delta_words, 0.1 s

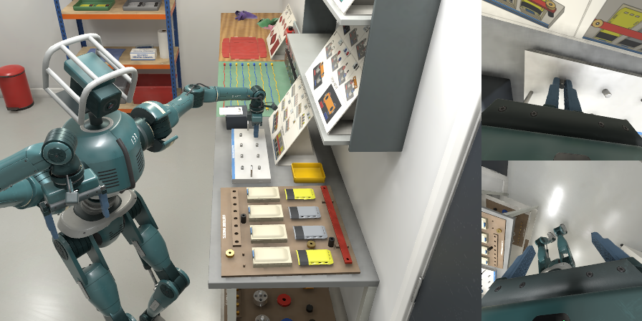R -367 692 760, 1 100 0, -80 1 -60, 110. L 82 1054 1779, 0 100 0, 2 0 -100, 11. Base. Camera 1094, 1 56 83, 100 -1 0

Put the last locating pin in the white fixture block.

R right 0 L down 2 ccw 1 open 14 B500500500
